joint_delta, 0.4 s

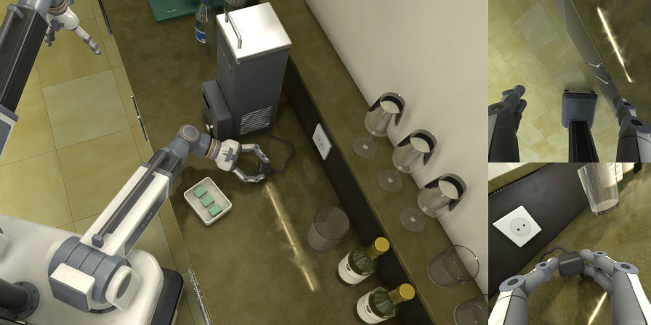R joints 9 72 51 -74 -73 -140, 501 -472 49, 4 -94 -34, -90 12 -41, 31, tips 0 -24 145, 12 23 146, -12 25 146. L joints 0 104 231 0 -104 90, 683 170 190, 0 0 -100, 0 -100 0, 126, tips 0 75 145, 12 -74 147, -12 -74 147. Torso joints 672. Camera -89 -504 1253, 44 7 -89, 24 -97 5

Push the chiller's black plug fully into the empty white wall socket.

R494470504462500287485t500516494i500488497m500488496
